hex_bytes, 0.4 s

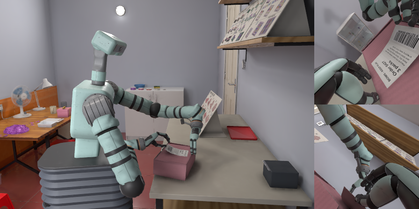R 38 445 1195, 84 50 21, 49 -87 12, 17, tips 13 24 104, 18 54 105, 3 53 105. L 173 483 1180, 0 100 0, 18 0 98, 30, tips 12 -19 104, 18 -62 106, 3 -61 106. Base. Camera 573, 0 20 98, 100 2 0

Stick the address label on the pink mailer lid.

8007F78018007F4809CD57F880D8048008008008008008007FC8017DD8008008007CB80284A8068017CA8008037D2806800800800
